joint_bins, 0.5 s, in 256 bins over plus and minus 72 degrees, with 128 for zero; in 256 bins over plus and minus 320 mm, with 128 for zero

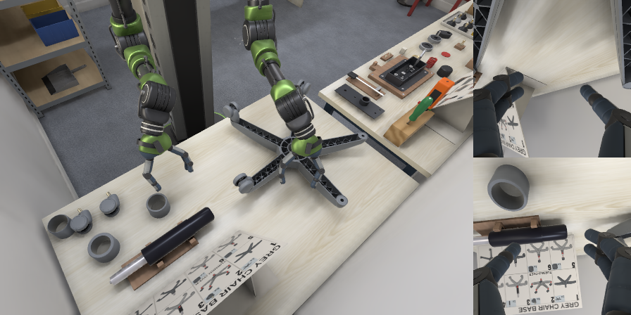R joints 1 -9 113 -33 -68 -89, 536 -260 157, 52 15 -84, -23 97 3, 89, tips 0 -54 146, 12 53 147, -12 53 147. L joints -13 15 78 -31 -49 -88, 698 91 129, 49 -37 -79, 60 80 0, 79, tips 0 49 146, 12 -47 147, -12 -48 147. Torso joints 656. Base. Camera 967 -295 855, -49 28 -83, 44 90 4

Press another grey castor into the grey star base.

148 144 107 122 110 98 181 128 128 128 128 128 128 128 128 128 131 143 105 105 104 170 161 128 128 128 128 128 128 128 128 128 128 128 128 128
